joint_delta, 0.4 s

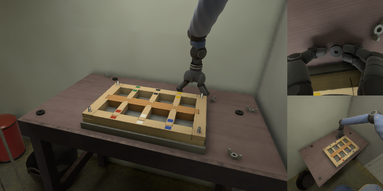R joints 84 46 -124 65 -53 11 -139, 835 -575 5, -1 0 -100, -29 -96 0, 42, tips 0 -34 159, 15 31 160, -15 31 160. Torso joints 915. Base. Camera -142 -558 499, 87 22 -45, 26 -97 3

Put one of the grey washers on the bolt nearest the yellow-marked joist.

R495498500494504500499487t500506499i500494500m500493500 B500500500
